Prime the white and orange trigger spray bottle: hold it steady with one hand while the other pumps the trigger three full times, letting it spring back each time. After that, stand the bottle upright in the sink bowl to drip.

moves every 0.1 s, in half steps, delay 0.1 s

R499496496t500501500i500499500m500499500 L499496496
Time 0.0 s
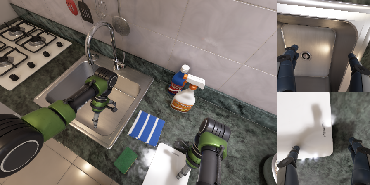C558 R562666265500600500547500588126t500425646i512574647m488574647e532579209 L464666317500600500453500412126t500575645i512426647m488426647e434579261

R497490506503502503500t500509500i500491500m500491500 L498492504501504499500
R499480523507508507500t500512500i500488500m500488500 L501484516503512497500
R502466544511516512500t500511500i500489500m500489500 L504472537506524495500
R504456561516524518500t500510499i500490499m500490499 L507460556510534491500
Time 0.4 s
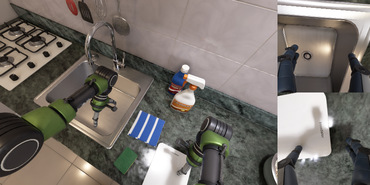C558 R561664267497600502549500587112t500435646i512564647m488564647e532578210 L464664319501600501450501414126t500575645i512426647m488426647e434578261

R505448565520528519500t500511500i500489500m500489500 L507452567511542488500
R504448564524532521500t500511500i500489500m500489500 L502446571512544486500
R504450555526532520500t500512500i500488500m500488500 L492446569514544482500
R505454550526532520500t500511500i500489500m500489500 L483446564514544479500
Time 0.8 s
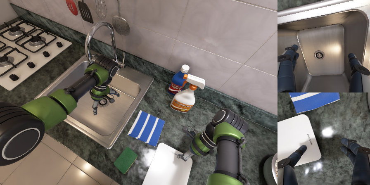C558 R562657279488598514563497578088t500447646i512552647m488552647e538569215 L466657331509599506431510428126t500575645i512426647m488426647e435574265

R503458545527532518500t500511500i500489500m500489500 L473450557515542475500
R505462544529532517500t500506500i500495500m500495500 L466452552516538472500
R504466540530532516500t500507500i500495500m500495500 L458456543516534470500
R501468537532532514500t500503500i500497500m500497500 L450460532517532468500
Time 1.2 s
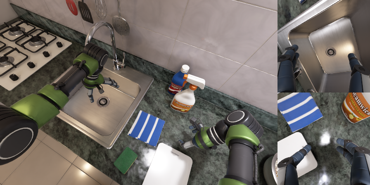C558 R563650288482593532577493563066t500458646i512541647m488541647e541570213 L462649341525596510419527448126t500575645i512426647m488426647e430577265

R497468532533530513500t500504500i500495500m500495500 L448462517519530464500
R493466528535530512500t500509498i500492499m500492499 L443462506520528463500
R490464522535530509500t500502500i500497500m500497500 L444462494519526461500
R486462521536530507500t500508499i500494499m500494499 L445464487519526461500
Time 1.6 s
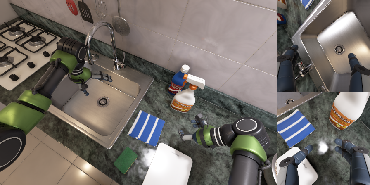C558 R563645295483584552588488547053t500465645i512535646m488535646e539578205 L454642345547587513419548466126t500575645i512426647m488426647e420584260

R481462520536530507500t500497500i500501500m500501500 L450464481519526461500
R476460519536528507500t500498500 L453464478520526463500
R474458516535530506500 L456464475520526463500
R471456513535530503500 L459466475520526463500
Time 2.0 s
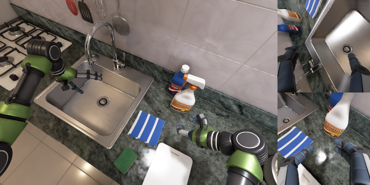C558 R560638299491571570595485528053t500464645i512535646m488535646e533588196 L446636342567573513428568485126t500575645i512426647m488426647e411591253

R470456514535532503500i500501500m500501500 L460466477523526463500
R470454514534532505500 L461468481523526463500
R474456516532532503500 L461470487524524464500
R478458517532534503500 L462472494524524464500
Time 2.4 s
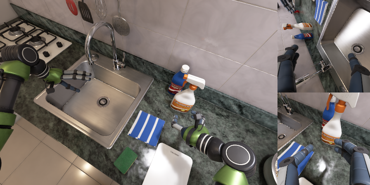C558 R556630302504556583598483506055t500464645i512535646m488535646e524596186 L439630339583556510444583504126t500575645i512426647m488426647e404595246

R482462519531536502500 L459476502526522463500
R485464519530536503500 L456480511527522465500
R489472518525532501500 L458484516526518469500
R494478514521528500500 L464488517523512474500
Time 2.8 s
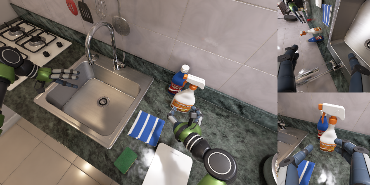C558 R553624306521541589598485483055t500463645i512536646m488536646e517600179 L433626339593536505464590524126t500575645i512426647m488426647e398595246

R497486508514520501500 L474492513516508482500
hold
R500496497503504500500
hold
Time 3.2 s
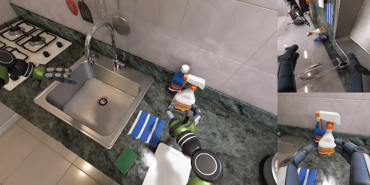C558 R553621308531535589595487472055t500463645i512536646m488536646e514602176 L429625342596526503474591533126t500575645i512426647m488426647e395594249

hold
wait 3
L502496496
R500498494
hold
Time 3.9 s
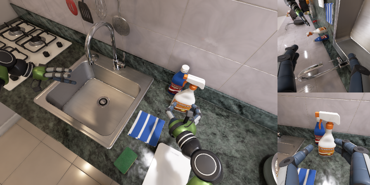C558 R553621308531535589595487472055t500463645i512536646m488536646e513602176 L429625342596526503474591533126t500575645i512426647m488426647e395594249

hold
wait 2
R500496497 L500496497
Re501506504 Le500506503
Re501514504 Le500516503
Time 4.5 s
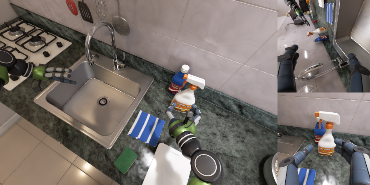C558 R552621308531535589595487472055t500463645i512536646m488536646e513602176 L429624342596526503474591533126t500575645i512426647m488426647e395594248

Re503524506 L502496496e500526503
Re503532506 Le500532503
Re504538507 Le500538506
R501496499e504544507 Le500542506
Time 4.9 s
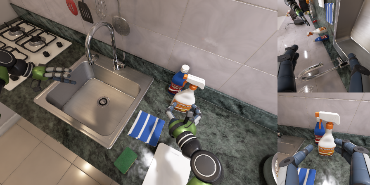C558 R552621308531535589595487472055t500463645i512536646m488536646e513605176 L429624342596526503474591533126t500575645i512426647m488426647e395597248

Re505546509 Le498546507
Re505548509 Le498546510
Re505548509 Le498544510
Re507544510 Le498542510
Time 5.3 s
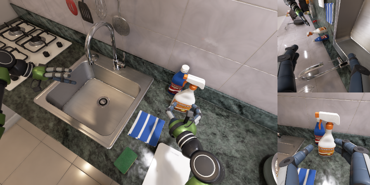C558 R553621308531535589595487472055t500463645i512536646m488536646e514615177 L429624341596526503474591533126t500575645i512426647m488426647e395607249

Re507540510 L500498497e498538510
R500500497e505536509 Le498532510
Re505528509 L500500497e500526508
Le498520507
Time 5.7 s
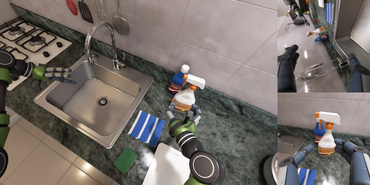C558 R553621308531535589595487472055t500463645i512536646m488536646e514620178 L429624341596526503474591533126t500575645i512426647m488426647e394612250

hold
hold
hold
R502500496
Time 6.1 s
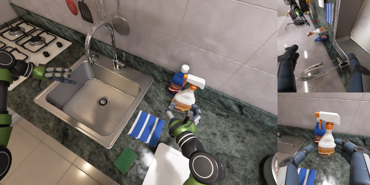C558 R552621308531535589595487472055t500463645i512536646m488536646e515623179 L429624342596526503474591533126t500575645i512426647m488426647e394615251

hold
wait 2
R519506518
R538512539
R558518564
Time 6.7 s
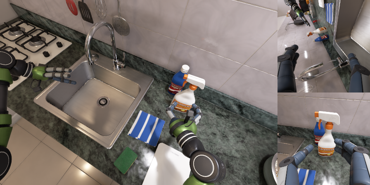C558 R554622310531535589595487472055t500463645i512536646m488536646e515623180 L429624341596526503474591533126t500575645i512426647m488426647e394615251

R564520577
R554520578
R540516571
R527512557
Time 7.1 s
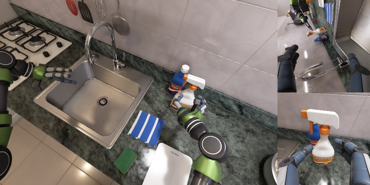C558 R564625323531535589595487472055t500463645i512536646m488536646e522617191 L429624342596526503474591533126t500575645i512426647m488426647e394615251

R518506543
R511504530
R509502522
hold
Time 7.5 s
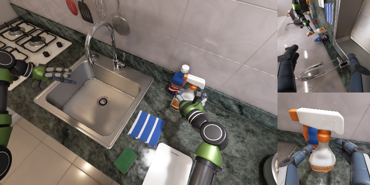C558 R567627330531534589595487472055t500463645i512536646m488536646e526611199 L429624342596526503474591533126t500575645i512426647m488426647e394615251

hold
hold
R500498497
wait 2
Rt500505500i500495500m500495500
hold
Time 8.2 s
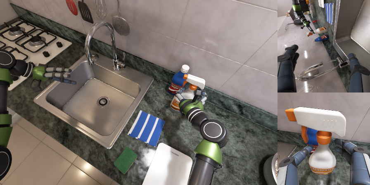C558 R567627332531535589595487472055t500464645i512536646m488535646e527610200 L429624342596526503474591533126t500575645i512426647m488426647e394615251

hold
Rt500505500i500495500m500495500
Rt500504500i500495500m500495500
Rt500505500
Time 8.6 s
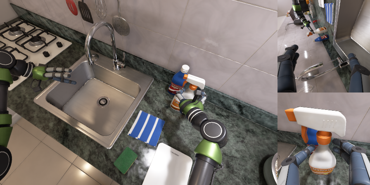C558 R567627332531535589595487472043t500469645i512530646m488530646e527610200 L429624342596526503474591533126t500575645i512426647m488426647e394615251

Rt500504500i500495500m500495500
Rt500504500i500496500m500496500
Rt500504500i500496500m500496500
Rt500504500i500496500m500496500
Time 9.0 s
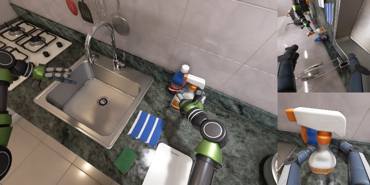C558 R567627332531535589595487472033t500474645i512525646m488525646e527610200 L429624342596526503474591533126t500575645i512426647m488426647e394615251

Rt500504500i500496500m500496500
Rt500499500i500496500m500496500
Rt500499500i500501500m500496500
Ri500501500m500496500
Ri500501500m500495500
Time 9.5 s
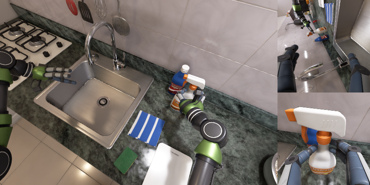C558 R567627332531535589595487472029t500475645i512522647m488520646e527610200 L429624342596526503474591533126t500575645i512426647m488426647e394615251

Rt500508498i500494499m500495499
Rt500514496i500489497m500491497
Ri500489497
R500494497t500515495i500489497m500489496
R500488497t500515494i500488496m500488495
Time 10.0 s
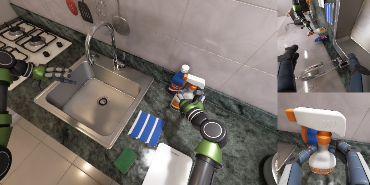C558 R567627332531535589595487472025t500478645i512520646m488519647e527610200 L429624342596526503474591533126t500575645i512426647m488426647e394615251

R500474497t500516494i500487496m500487495
R500454497t500517494i500486496m500486495
R486434496t500519493i500484495m500484494
R455420495501496499500t500521491i500483493m500483493
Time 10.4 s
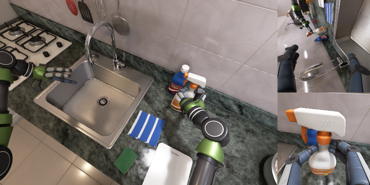C558 R567624332531535588595487472024t500478645i512520646m488518646e527610200 L429625342596526503474591533126t500575645i512426647m488426647e394615251

R421432493501492499500t500522491i500482493m500482493
R393454495503490500500
R377480495501488501500
R373490497501486501500
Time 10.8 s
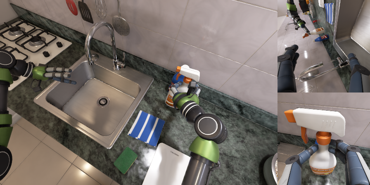C558 R554615332527535590596487476023t500478645i512520646m488518646e523612200 L429624342596526503474591533126t500575645i512426647m488426647e394615251

R371496495500486500500
R371494495501486499500
R371496495501486499500
R370494496503486500500
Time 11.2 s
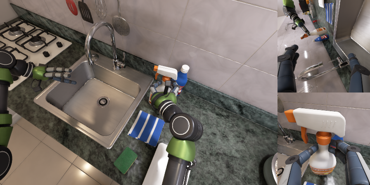C558 R532614332520535592598487483023t500478645i512520646m488518646e515615197 L429624342596526503474591533126t500575645i512426647m488426647e394615251

R370496496501486501500
R370496496501488501500
R371494495500488500500
R370496494500486500500
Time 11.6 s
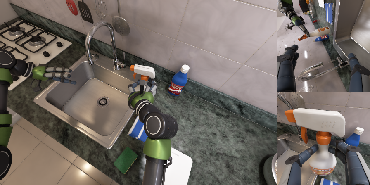C558 R509614332513534593599487491023t500478645i512520646m488518646e508617196 L429624342596526503474591533126t500575645i512426647m488426647e394615251

R370496494500486500500
R371496495501486501500
R371496495503486500500
R371494495501486501500
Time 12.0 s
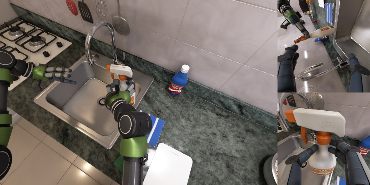C558 R487615332506535594599487498023t500478645i512520646m488518646e502617196 L429624342596526503474591533126t500575645i512426647m488426647e394615251

R380494495500486500500
R393496495500488500500
R414496494500490500500
R437494495
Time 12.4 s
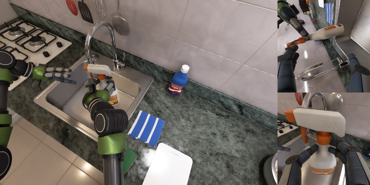C558 R467615332499535594599487506023t500478645i512520646m488518646e495616197 L429624342596526503474591533126t500575645i512426647m488426647e394615251

R461494495
R479494495503498500500
hold
hold
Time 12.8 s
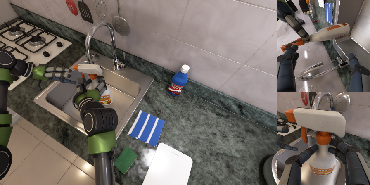C558 R460615332497534594599487508023t500478645i512520646m488518646e493616198 L429624342596526503474591533126t500575645i512426647m488426647e394615251

hold
hold
hold
hold
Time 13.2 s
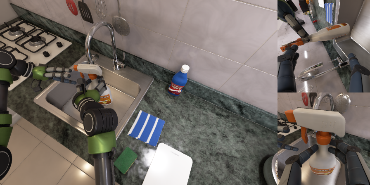C558 R460615332497534594599487508023t500478645i512520646m488518646e493616198 L429624342596526503474591533126t500575645i512426647m488426647e394615251

R502494493
hold
R503494494500500500500
hold
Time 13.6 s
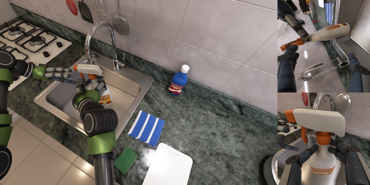C558 R460615332497534594599487508023t500478645i512520646m488518646e493616198 L429624342596526503474591533126t500575645i512426647m488426647e394615251

R502492496
hold
L504498496
L529498496
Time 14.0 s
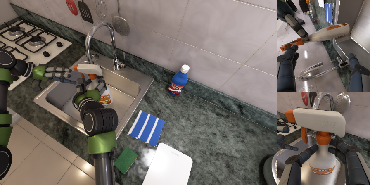C558 R460615332497534594599487508023t500478645i512520646m488518646e493616198 L429624342596526503474591533126t500575645i512426647m488426647e394615251

L553498496
L570498496
L574498498
L571498498
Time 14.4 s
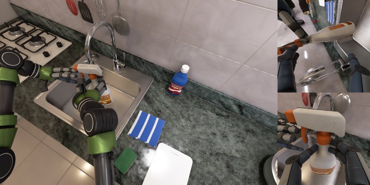C558 R460615332497534594599487508023t500478645i512520646m488518646e493616198 L437625342596526503474591533126t500575645i512426647m488426647e397615250

L562496497
Rt500520492i500480492m500481492 L550496498
Rt500518493i500477491m500479491 L536496498500498500500i500502501
L524496497
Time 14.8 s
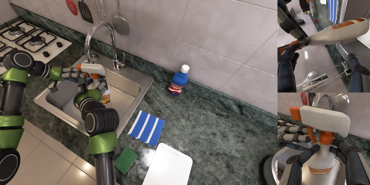C558 R461614332497534594599488507024t500482643i512524647m488521647e493616198 L446625342597525502476591534126t500575645i512424646m488426647e400616250

Rt500515495i500473490m500476490 Li500504502
Li500505502
hold
Li500506503
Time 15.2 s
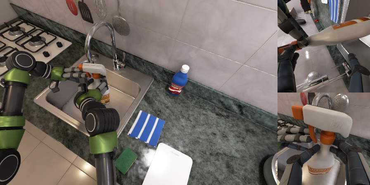C558 R461614332497534594599488507024t500483643i512525648m488521647e493616198 L447625342597523502477591534126t500575645i512423645m488426647e401616250

Li500506503
L502496496i500506503
L483496496i500506502
L465496494i500506502
